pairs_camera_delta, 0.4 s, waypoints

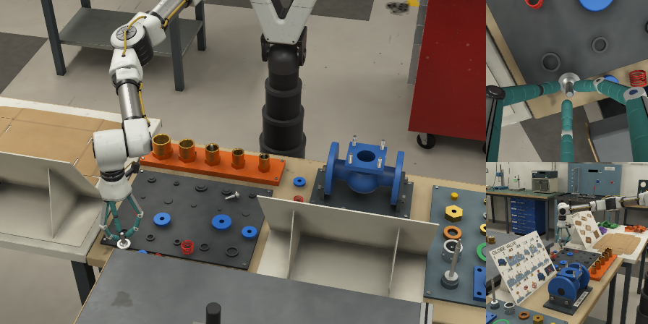R -322 187 1953, 0 77 64, 44 57 -69, 20, tips 0 -17 200, 14 8 200, -14 8 199. Base. Camera 1445, -2 -76 -65

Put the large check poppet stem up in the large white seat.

position x=-1 y=+4 z=+3 rotation rx=+0.1 ry=-0.4 rz=+0.5 grip=+1 thumb thumb_x=+0 thumb_y=+0 thumb_z=+0 index index_x=+0 index_y=+0 index_z=+0 middle middle_x=+0 middle_y=+0 middle_z=+0 | base forward=+0 left=+0 turn_left=+0.0
